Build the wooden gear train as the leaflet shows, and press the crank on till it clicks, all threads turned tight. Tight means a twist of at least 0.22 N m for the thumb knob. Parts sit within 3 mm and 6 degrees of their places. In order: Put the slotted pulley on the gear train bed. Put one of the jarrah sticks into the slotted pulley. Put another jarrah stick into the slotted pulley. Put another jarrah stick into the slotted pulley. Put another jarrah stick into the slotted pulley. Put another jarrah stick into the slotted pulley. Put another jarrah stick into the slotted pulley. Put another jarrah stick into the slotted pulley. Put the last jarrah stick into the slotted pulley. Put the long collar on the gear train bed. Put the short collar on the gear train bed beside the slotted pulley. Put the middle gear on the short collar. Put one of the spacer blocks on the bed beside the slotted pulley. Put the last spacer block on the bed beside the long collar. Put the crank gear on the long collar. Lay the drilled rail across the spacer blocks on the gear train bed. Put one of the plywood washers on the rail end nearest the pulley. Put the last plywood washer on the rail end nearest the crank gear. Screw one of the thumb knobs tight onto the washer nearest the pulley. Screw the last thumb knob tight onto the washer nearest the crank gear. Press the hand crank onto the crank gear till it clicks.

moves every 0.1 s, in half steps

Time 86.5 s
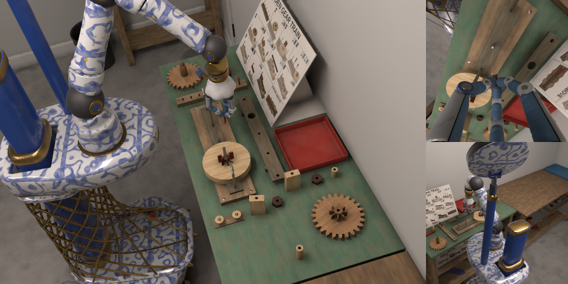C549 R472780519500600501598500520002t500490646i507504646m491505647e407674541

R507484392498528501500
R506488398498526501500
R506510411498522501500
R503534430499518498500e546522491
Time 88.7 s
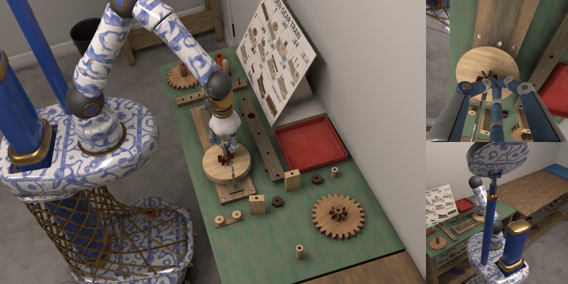C549 R474791496500600500600500500002t500490646i507504646m491505647e421680535

Rt500501500i500499500m501500500
R500500500t500499500i501500500m499500500
Rt500498500i501501500m499500500
Rt500497500i502502500m498501500
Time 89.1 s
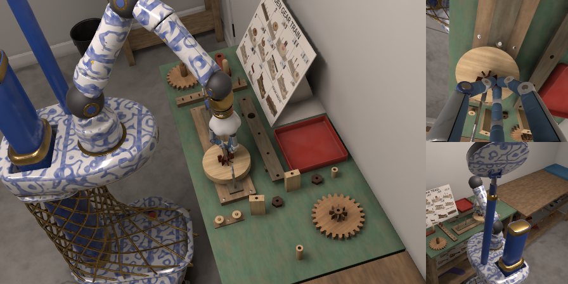C549 R474791496500600500600500500004t500489646i508504646m491505647e421680535

Rt500497500i503502500m497501500
Rt500496500i503502500m495502500
Rt500495500
Rt500495501m495503501
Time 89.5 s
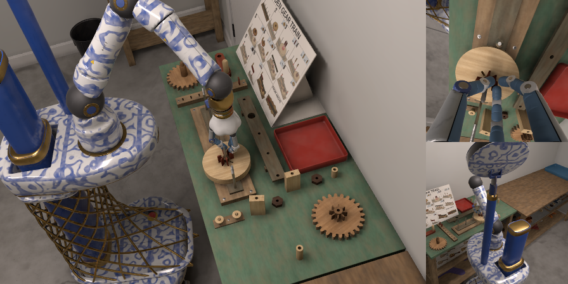C549 R474791496500600500600500500009t500487645i511506646m489506645e421680535

hold
Rt500495502m495503502
hold
Rm494503502
hold
Rt500494503m493504503
hold
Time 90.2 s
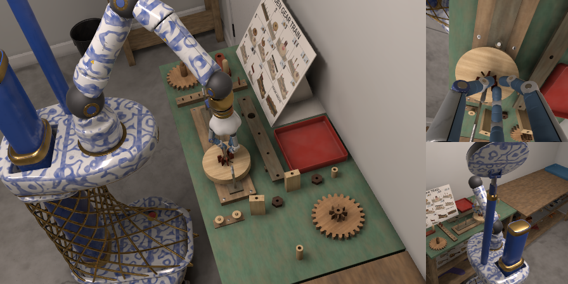C549 R474791496500600500600500500010t500486645i511506646m489506645e421680535

R499496498
R498468501m493504504
R500440513500496500500t500494502m493504503
R500438547500488500500t500500501i502501500m500500501
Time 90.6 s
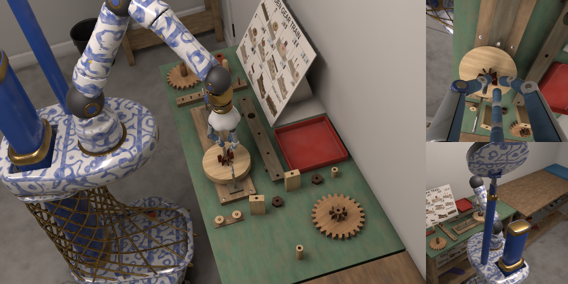C549 R474785497500600500600500501019t500481648i511506646m482510649e417678535

R503458580500480500500t500504499m504498498
R504486605500474500500m505497498e467492532
R504508612500472500500
R504520615501470502500
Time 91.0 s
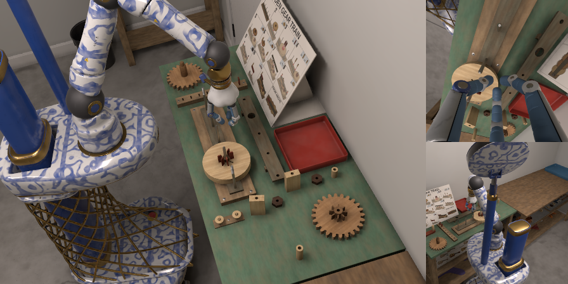C549 R474780517500600500598500518015t500484647i513507646m486508647e409675541

R504522612501470502500
R504520612501472502500
R502520613502472499500e493516540
R502522613502472499500
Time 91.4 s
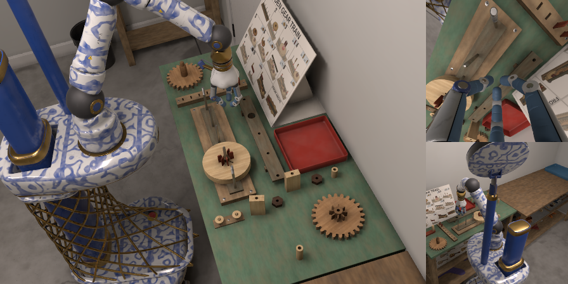C549 R475785540499600500593501538014t500484647i513507646m487508647e408678549

R502520613502472499500
R502520613503472500500
R501520612503470500500
R503522610500470500500
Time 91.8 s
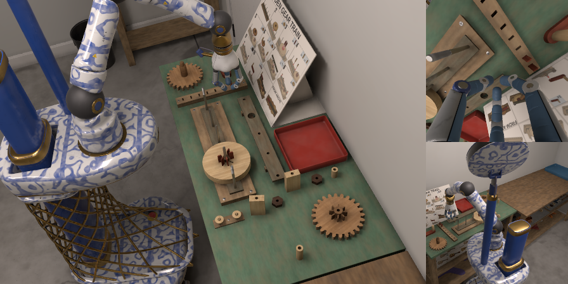C549 R476789561499600500584501554014t500484647i513507646m487508647e408683557

R502522606500472500500e505534546
R501526582502480499500e506532538
R500530550503488500500e508524524
R501520522503494500500
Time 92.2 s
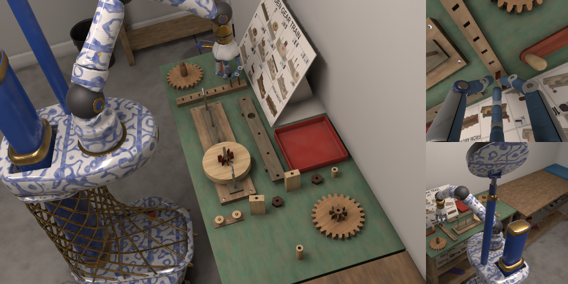C549 R476795581499600499573501568014t500484647i513507646m487508647e410689565

hold
R500500500
hold
R500502500
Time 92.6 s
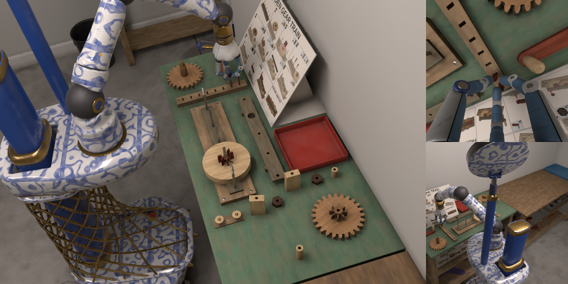C549 R476796582499600500572501569014t500484647i513507646m487508647e410690566

R502510499
R502518499500502500500
R500522500
R499520498
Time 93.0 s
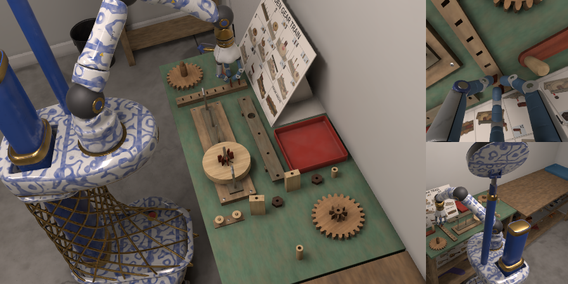C549 R477799582499600500573501568014t500484647i513507646m487508647e412691566

R499512498
hold
hold
Rt500504500i498499501m503498500
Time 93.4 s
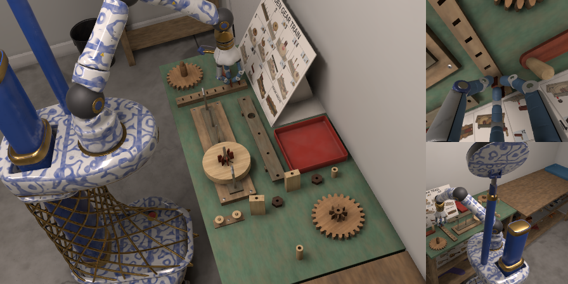C549 R476801582499600500573501568014t500485647i513507646m487508647e412692567

Rt500506500i496498501m505497500
Rt500506500i496498500m505497500
Rt500506500i494497500m505497500
Rt500501499i495497499m501499499
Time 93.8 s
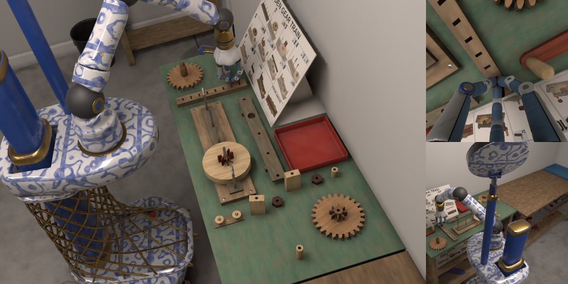C549 R476801582499600500573501568003t500491648i508505647m491506648e412692567

Ri495497500
Rt500504498i498499498m505497497
Rm505497498
Ri500500499
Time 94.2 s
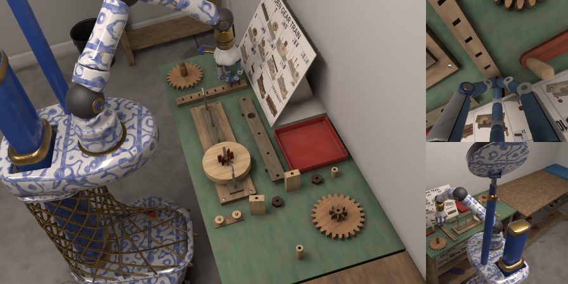C549 R476801582499600500573501568002t500491647i507504646m492506647e412692567

hold
Rm503496498
Ri498499499
hold
R500494500
R500468500
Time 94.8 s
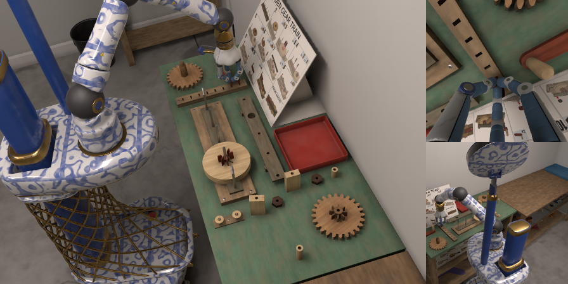C549 R476801582499600500573501568002t500491647i507504647m492506647e412692566

R500436500
R500406500
R496392498e466462475
R480398487500498500500
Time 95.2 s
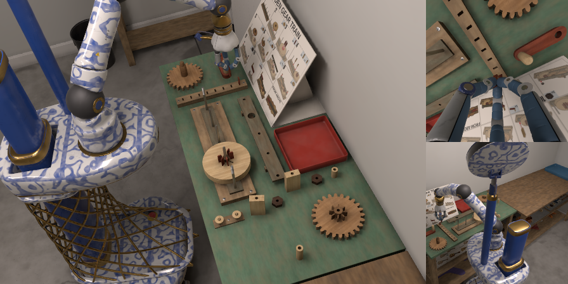C549 R476783582499600501573500568002t500491647i507504647m492506647e406684562

R458416471500494500500
R444446445500490500500
R440476420498484501500
R462494399498476501500
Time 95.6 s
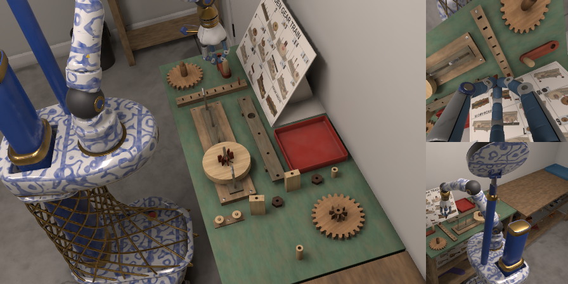C549 R466771572500600501568499573002t500491647i507504647m492506647e396673550

R488500387498470501500
R501500382497468502500
R501500382497468502500e499486458
R501498382498468501500
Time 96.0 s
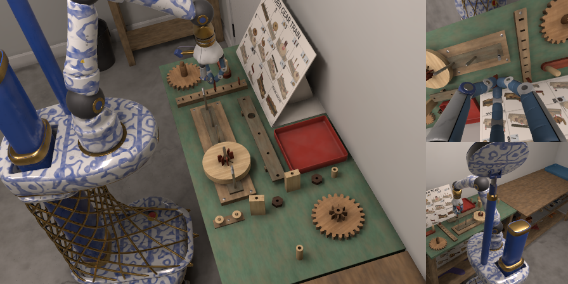C549 R464771548499600501550500587002t500491647i507504647m492506647e394668538

R504498382498470501500
R503500380497470500500
R503500380497468500500
R501500382497468500500
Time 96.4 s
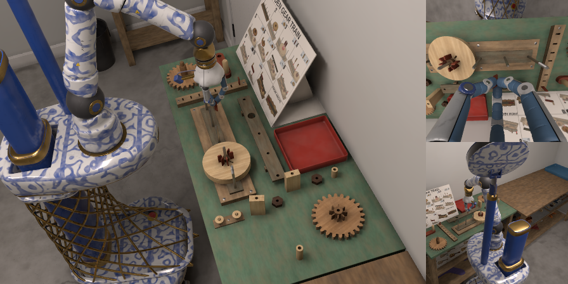C549 R465770523500600501529499596002t500491647i507504647m492506647e395667529

R504502385498470501500
R503516388498470501500e532510489
R502534396497472500500e545514494
R502554426499480498500e550518497
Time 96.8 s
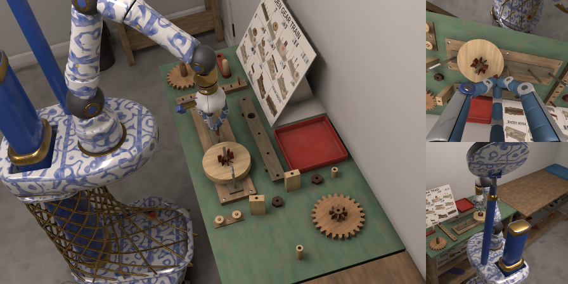C549 R465774500499600501508499600002t500491647i507504647m492506647e402669526

R501564454499488498500
R500566480
R500554493497498500500i499500500
R500532497
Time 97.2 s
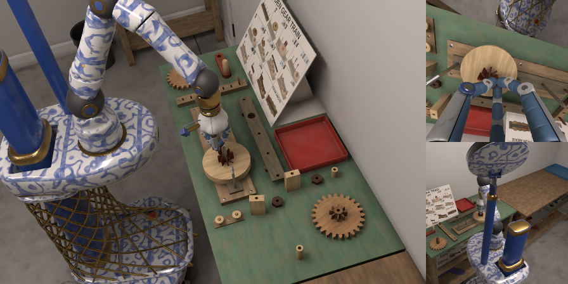C549 R465787494499600500502500600002t500491647i507504647m492506647e411673526

hold
hold
hold
hold
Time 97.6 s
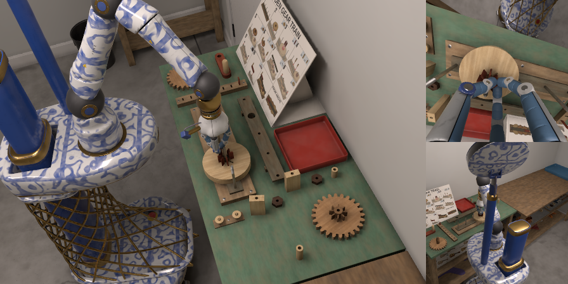C549 R465788494499600500502500600002t500491647i507504647m492506647e412673526

R500500500
R501502502
R501506502
R500508500
R500510500
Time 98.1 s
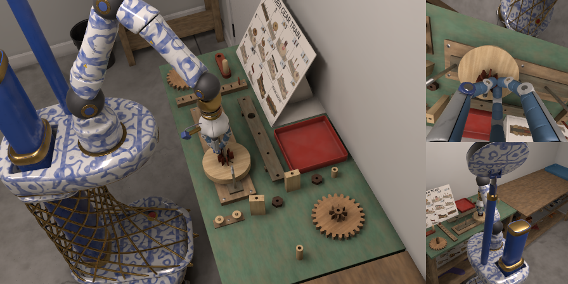C549 R465789494499600500502500600002t500491647i507504647m492506647e413674526

R500510500
hold
hold
hold
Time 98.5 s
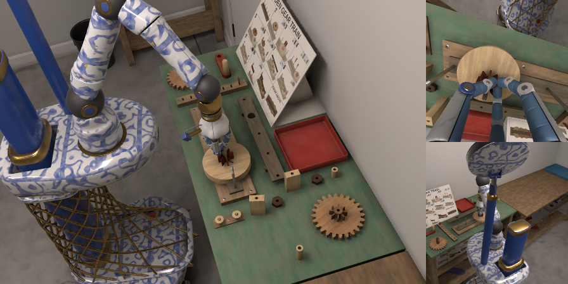C549 R465791494499600500502500600002t500491647i507504647m492506647e414674526

hold
R500502500
R500504500t500503499i499499499m502497499
Rt500501500i500499500m501499500
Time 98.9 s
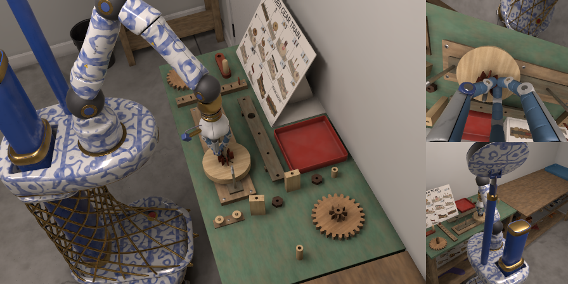C549 R465791494499600500502500600002t500491647i507504647m492506647e414674526

Rt500499500i501500500m499500500
Rt500499500i501501500m498501500
Rt500498500i502502500
Rt500497500i503502500m497502500
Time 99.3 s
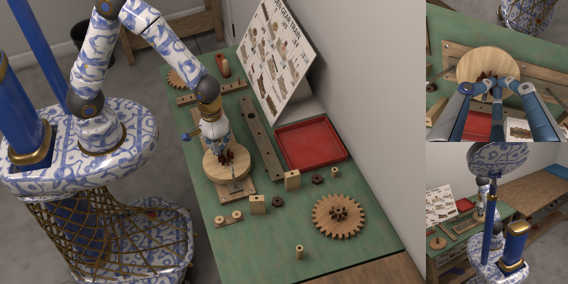C549 R465791494499600500502500600004t500490647i509505647m491506647e414674526

Rt500493500i505503500m494503500
Rt500493500m493503500
Rt500493500m493503501
Rt500493501m493502502
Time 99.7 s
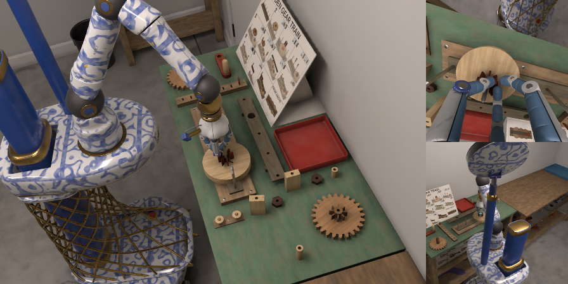C549 R465791494499600500502500600011t500487645i513508647m490507645e414674526

Rm492502502
hold
Rt500494503m491503503
Rt500494503
